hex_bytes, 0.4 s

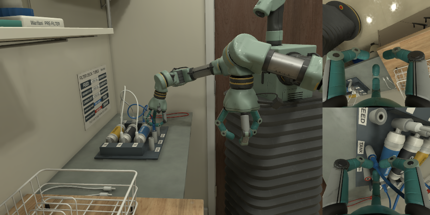R -66 448 1286, -26 96 7, -86 -27 43, 16, tips 0 -16 133, 14 8 133, -14 8 133. L 200 300 694, 0 100 1, -6 1 -100, 32, tips 0 24 133, 21 -13 132, -21 -13 133. Base. Camera 552, -2 27 96, 100 6 0

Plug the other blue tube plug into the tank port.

7FD807804800800800FFF80085F7FA7A07C67E98647C77EA800800800800800800C5C800800800800800800800800800800800800
